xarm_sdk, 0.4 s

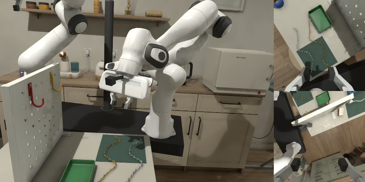R 460 -145 496, 5 11 -99, 98 -21 2, 80. L 385 214 189, 37 -15 -92, -35 -94 1, 36. Camera 1044 372 451, -94 -14 -30, -16 98 6
right.set_servo_cartesian([460.4, -145.5, 495.9, 178.7, -6.9, 77.7])
right.set_gripper_position(850)
left.set_servo_cartesian([385.1, 214.4, 189.1, 179.1, -23.5, -20.1])
left.set_gripper_position(383)

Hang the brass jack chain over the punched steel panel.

right.set_servo_cartesian([460.8, -145.5, 495.6, 178.7, -6.9, 77.7])
left.set_servo_cartesian([373.9, 190.8, 111.8, 179.9, -27.2, -20.0])
